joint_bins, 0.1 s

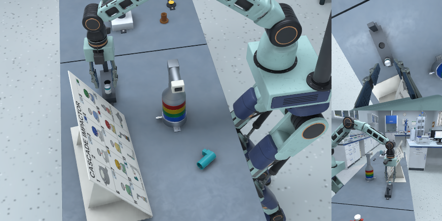R joints 1 46 -7 76 5 59 -93, 625 -57 891, 0 -1 -100, -100 10 0, 50. Torso joints 321. Base. Camera 552 1170 2068, -7 -66 -74, -99 15 -3

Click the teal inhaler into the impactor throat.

128 128 128 130 128 126 128 93 128 128 128 128
